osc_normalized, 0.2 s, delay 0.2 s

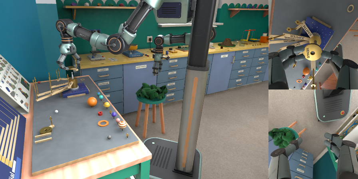R 175 -255 46, 0 -3 -100, 13 99 -3, 60, tips 0 -39 146, 12 38 146, -12 38 146. L 570 238 162, 0 0 -100, -35 -94 0, 39, tips 0 28 130, 12 -28 131, -12 -28 131. Base. Camera -139 1081 477, 33 -86 -39, -93 -36 1

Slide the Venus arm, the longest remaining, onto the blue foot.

[0.000, 0.000, 0.000, 0.000, 0.000, 0.000, 0.05, 0.000, 0.000, 0.000, 0.000, 0.000, 0.000, 0.000, 0.000, 0.000, 0.003, 0.000, -0.013, -0.015, -0.006, -0.009, 0.62, 0.000, 0.000, 0.000, 0.000, 0.000, 0.000, 0.000, 0.000, 0.000, 0.000, 0.000, 0.000]
